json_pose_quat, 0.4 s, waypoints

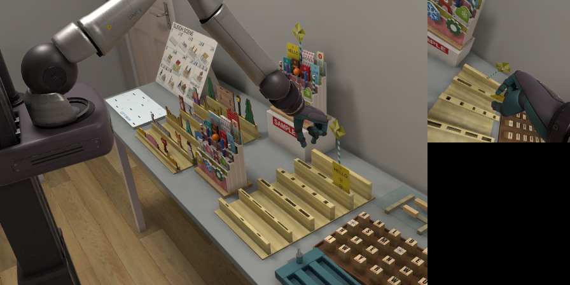R 671 -25 198, -4 -1 -100, 100 7 -4, 7, tips 15 31 125, 15 63 126, 6 44 74, -10 40 66, -22 39 59. Base. Camera 81 -1037 917, 25 82 -51, 92 -36 -13
{"arm": {"position": [0.671, -0.025, 0.198], "rotation": [0.010, -0.681, -0.732, 0.017], "gripper": 0.007, "thumb": [0.015, 0.031, 0.125], "index": [0.015, 0.063, 0.126], "middle": [0.006, 0.044, 0.074], "ring": [-0.010, 0.040, 0.066], "little": [-0.022, 0.039, 0.059]}, "base": [0.000, 0.000, 0.000]}

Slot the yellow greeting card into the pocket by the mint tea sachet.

{"arm": {"position": [0.738, -0.092, 0.151], "rotation": [-0.018, -0.675, -0.737, -0.019]}}
